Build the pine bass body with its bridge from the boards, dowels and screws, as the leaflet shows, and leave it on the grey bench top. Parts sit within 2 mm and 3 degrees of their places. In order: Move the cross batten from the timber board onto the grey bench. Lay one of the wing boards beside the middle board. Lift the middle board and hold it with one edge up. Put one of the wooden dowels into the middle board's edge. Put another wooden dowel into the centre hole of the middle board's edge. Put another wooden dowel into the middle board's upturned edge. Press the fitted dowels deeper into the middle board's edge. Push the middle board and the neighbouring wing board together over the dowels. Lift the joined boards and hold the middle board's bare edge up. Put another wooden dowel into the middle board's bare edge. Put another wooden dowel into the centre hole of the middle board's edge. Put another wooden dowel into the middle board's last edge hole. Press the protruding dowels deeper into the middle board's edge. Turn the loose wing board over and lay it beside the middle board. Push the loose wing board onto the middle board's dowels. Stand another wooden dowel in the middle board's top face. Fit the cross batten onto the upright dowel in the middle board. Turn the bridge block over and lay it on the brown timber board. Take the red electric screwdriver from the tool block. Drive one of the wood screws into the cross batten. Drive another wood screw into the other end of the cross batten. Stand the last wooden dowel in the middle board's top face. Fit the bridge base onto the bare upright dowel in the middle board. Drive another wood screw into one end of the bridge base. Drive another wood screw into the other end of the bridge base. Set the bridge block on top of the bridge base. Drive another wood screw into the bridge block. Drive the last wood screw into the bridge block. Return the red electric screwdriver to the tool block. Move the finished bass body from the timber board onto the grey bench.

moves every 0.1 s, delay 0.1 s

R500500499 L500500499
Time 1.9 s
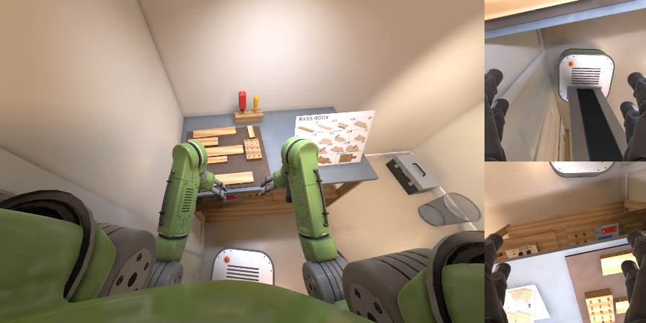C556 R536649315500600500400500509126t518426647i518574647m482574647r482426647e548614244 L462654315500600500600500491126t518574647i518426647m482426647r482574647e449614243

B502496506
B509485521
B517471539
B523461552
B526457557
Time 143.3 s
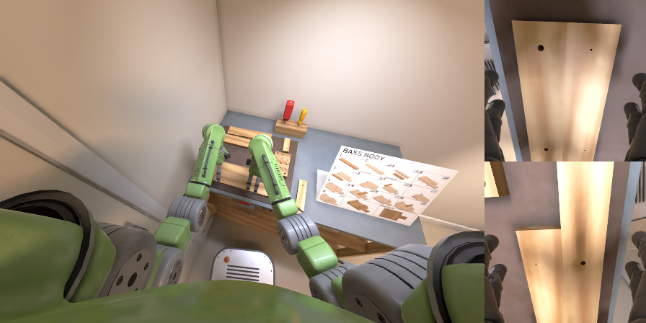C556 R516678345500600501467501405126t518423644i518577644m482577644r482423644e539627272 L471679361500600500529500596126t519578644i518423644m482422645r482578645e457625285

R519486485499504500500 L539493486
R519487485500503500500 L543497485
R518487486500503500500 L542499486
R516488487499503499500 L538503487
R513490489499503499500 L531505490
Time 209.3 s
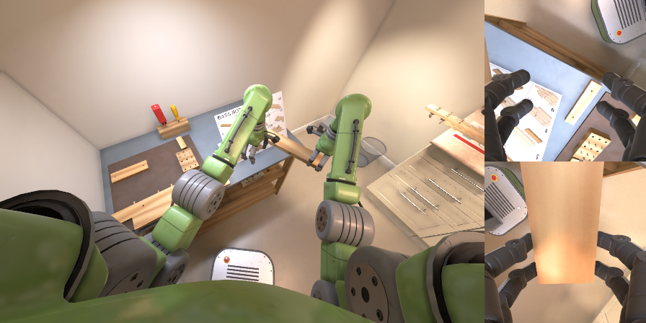C556 R574635343500600500561500579056t518464646i518536646m482536646r482464646e556599272 L511635353505600500444503417075t519546647i518455647m482455646r482545646e472592287

Re501499501 L472495505505504492500e482517495
L471494503504504492500e482514495
Re501500501 L471496501503504492500e483514495
R498499499500499500500 L472496500504504492500e483512494
R495499500501494500500e500499502 L472496499504504493500e484513494
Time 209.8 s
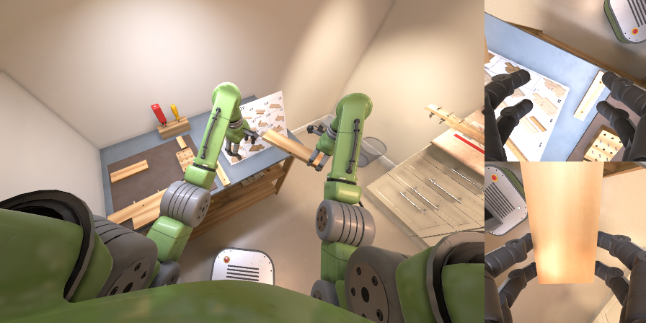C556 R574635343500600500561500579056t518464646i518536646m482536646r482464646e557598272 L497632356520598507440518422075t519546647i518455647m482455646r482545646e463600284

R490500502501488501500e497502502 L472496499503505493500
R485499508501482501500 L473497503503505492500
R482500514500478500500 L473498507504504492500
R480500518500475500500 L473497509505505492500
R479501518501475501500 L473499508504505491500
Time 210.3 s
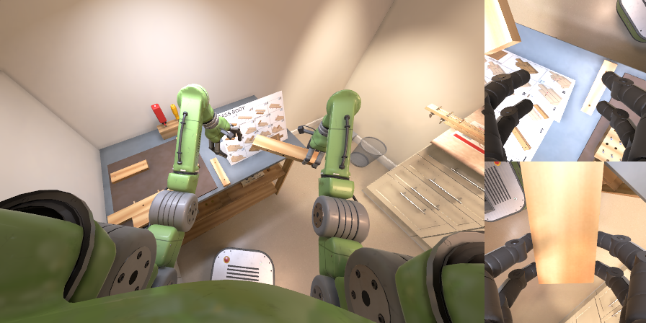C556 R567635348500600500535500594056t518464646i518536646m482536646r482464646e555599276 L483630358535593512437532429075t519546647i518455647m482455646r482545646e454605282

R479501518501475501500 L473499504505505490500
R479502517502475501500e494501514 L474500498505506490500
R479502516505476501500 L477502488505506490500
R480502516508477502500e494508505 L481503481505506489500
R482502516511478503500 L483504484506507488500
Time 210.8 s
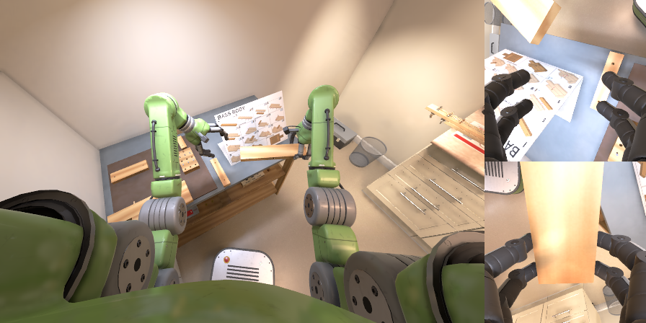C556 R556637358499600504489496599056t518464646i518536646m482536646r482464646e552600282 L470630357553584515438550440075t519546647i518455647m482455646r482545646e447608278

R484503516514479504500 L483505492507508487500
R486505518515480505500 L484507501506508486500
R488506519515480507500 L485508505506508486500
R490505519515481508500 L489509500507508486500
R491505515514481509500 L495511491507507486500
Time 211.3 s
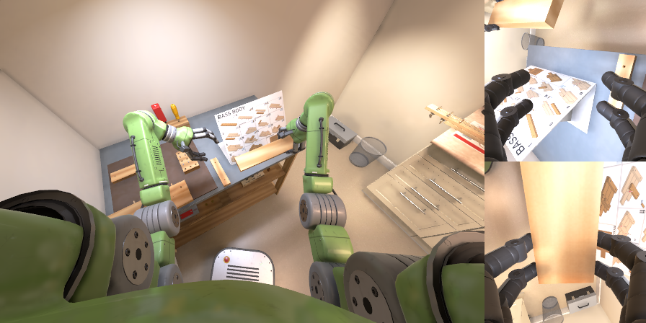C556 R548639369486596525454471584056t518464646i518536646m482536646r482464646e552610283 L462633356574566515446572456075t519546647i518455647m482455646r482545646e442613276

R493505510514481510500 L501512486507507487500
R494505506513481512500 L506513486507508487500
R494506502512481513500 L510514488507508486500
R493507499511481513500 L513516490507508486500
R492509496510481513500 L515518492506507487500
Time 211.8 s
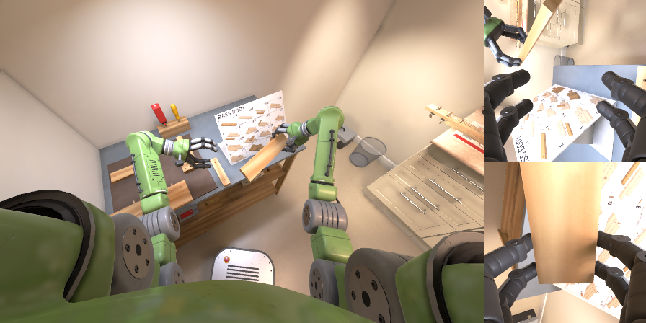C556 R542642374457583536437444554056t518464646i518536646m482536646r482464646e556618281 L465640350590543511461588474075t519546647i518455647m482455646r482545646e440618273

R489509491509481514500 L518519494506507487500
R484509479508481515500 L520518494506507488500
R480509467507481516500 L521517494506506490500
R476509461506481516500 L521516493505505491500
R473510460505482517500 L521514492504504491500
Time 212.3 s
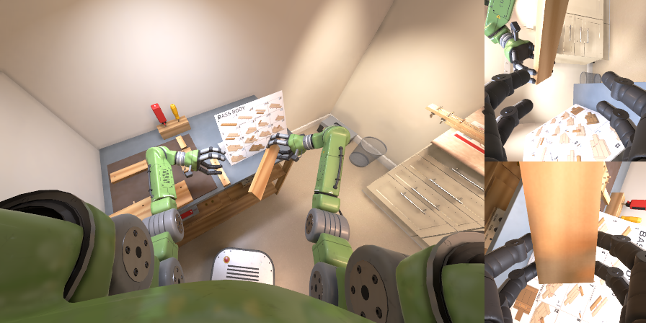C556 R533647363426562527442421521056t518464646i518536646m482536646r482464646e559624274 L475649346598521502479597488075t519546647i518455647m482455646r482545646e441624273

R472513468504483518500 L521514490503504492500
R474515477503484520500 L520513489504504493500
R475517490502489522500 L520513487504504494500
R476519499502494523500 L520512486503503494500
R478518502502498522500 L519511487502503495500
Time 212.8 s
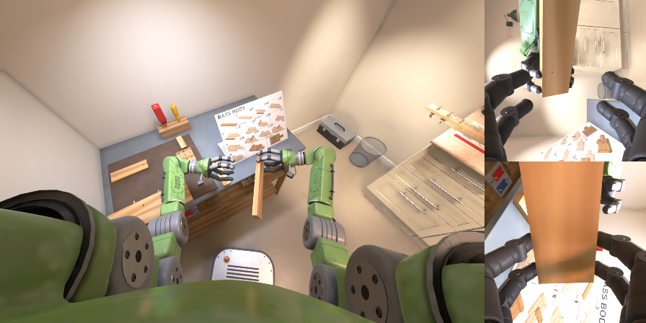C556 R519654352405529509471404502056t518464646i518536646m482536646r482464646e558629271 L487656341600508496492600496075t519546647i518455647m482455646r482545646e444629273

R481515502501500520500 L516510489502503495500
R484512500501500516500 L512507492502502496500
R488509500500500511500 L509505495502502497500
R494505500 L504503497501501498500
R498501499499500502500e500495504
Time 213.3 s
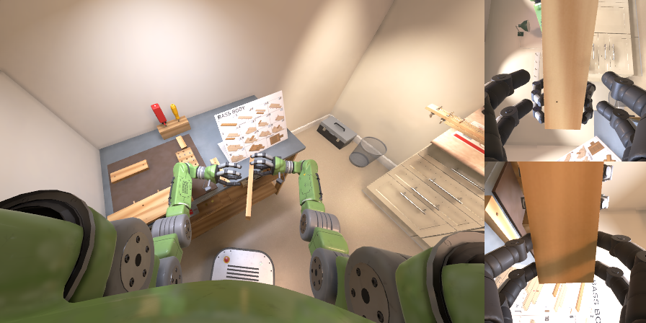C556 R510660353400500508500400499056t518464646i518536646m482536646r482464646e557631277 L494660337600500491500600500075t519546647i518455647m482455646r482545646e446631272

hold
R500499498499500499500 L500499499
hold
R500499499
hold
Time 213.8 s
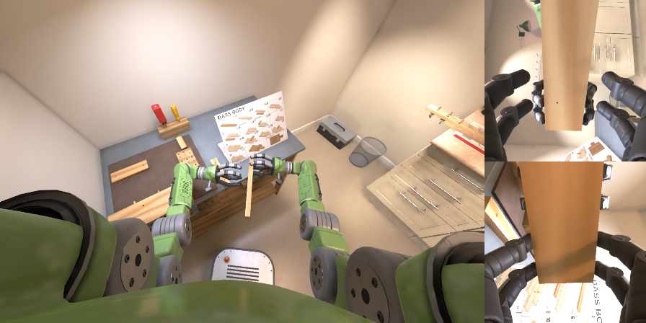C556 R510661353400500508500400500056t518464646i518536646m482536646r482464646e557631278 L494661337600500492500600499075t519546647i518455647m482455646r482545646e446631273

hold
R501500499 L501500499
R501500499
L501499499
hold
R500499499
hold
L502500499501500500500
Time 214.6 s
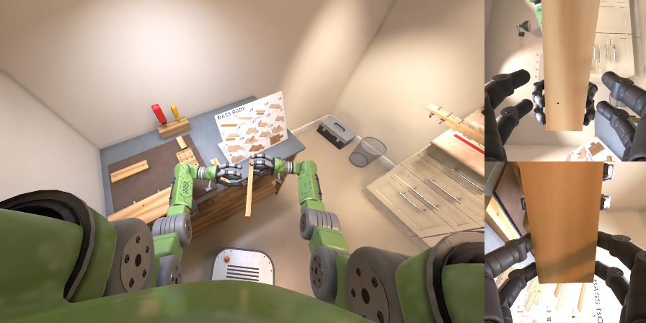C556 R510661353400500508500400500056t518464646i518536646m482536646r482464646e557631278 L494661337600500492500600499075t519546647i518455647m482455646r482545646e446631273

L507500500
L512500499
L515500498
L517500497
L516499496
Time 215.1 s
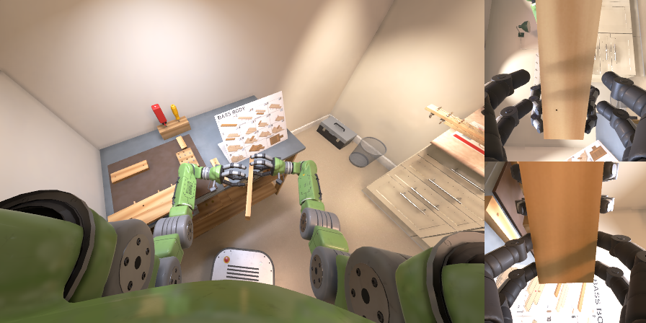C556 R510661353400500508500400500056t518464646i518536646m482536646r482464646e557631278 L499662337600500491500600500075t519546647i518455647m482455646r482545646e447632272

L514499496
L510499497501500499500
L507500497
hold
hold
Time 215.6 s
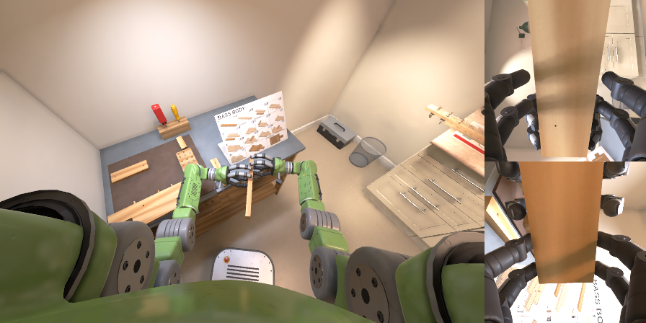C556 R510661353400500508500400500056t518464646i518536646m482536646r482464646e557631278 L505662336600499491501600501075t519546647i518455647m482455646r482545646e449633271

hold
Lt500495500i500506500m500506500r500494500
Lt500489500i500511500m500511500r500488500
Lt500488500i500512500m500512500r500488500
Lt500496500i500506500m500506500r500494500
Lt500487497i500521496m500521496r500479496
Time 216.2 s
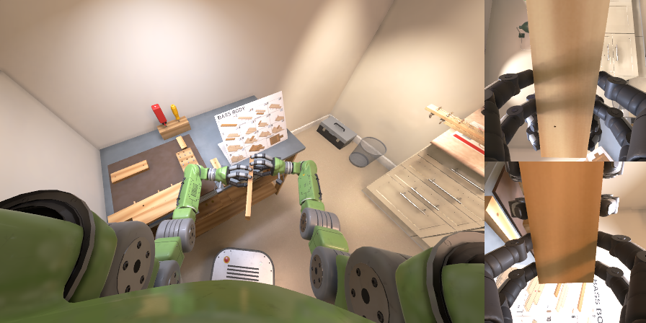C556 R510661353400500508500400500056t518464646i518536646m482536646r482464646e557631278 L505662336600499491501600501059t519538647i518463647m482463647r482538647e449633270

Lt500474492i500539487m500539487r500461487
Lt500466488i500548479m500548479r500451479
Li500547480m500547480r500452480
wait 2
R500500499500500500500t500517496i500475494m500474493r500525494
Rt500501500i500499500m500499500r500501500
Rt500499500i500501500m500501500r500499500
Rt500498500i500501500m500501500r500499500
Rt500498500i500501500m500501500r500499500
Rt500498500i500502500m500501500r500498500
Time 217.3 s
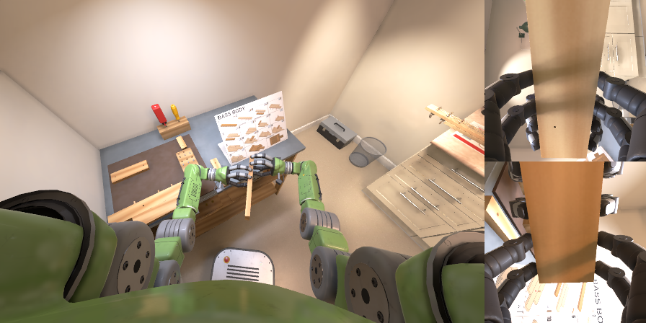C556 R510662353400500509500400500062t518461646i518539646m482539646r482462646e557631278 L505662336600499491501600501056t519536646i518464646m482464646r482536646e449633270

Rt500492500i500508500m500508500r500491500
Ri500509500m500510500r500491500
Ri500507500m500507500
Ri500503500r500497500
hold
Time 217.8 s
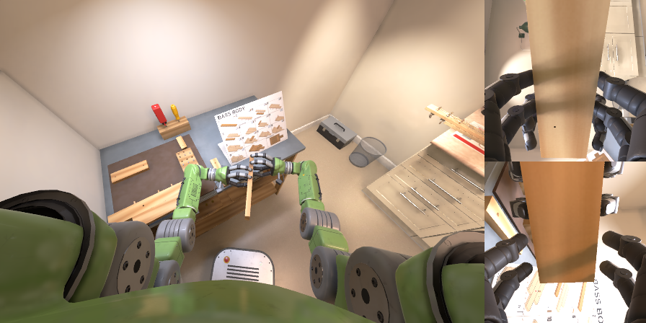C556 R510662353400500509500400500079t518453646i518548647m482548646r482452646e557631278 L505662336600499491501600501056t519536646i518464646m482464646r482536646e449633270

hold
R501499499
R504499498
R509499498
R514499497
R522499497
R531499496
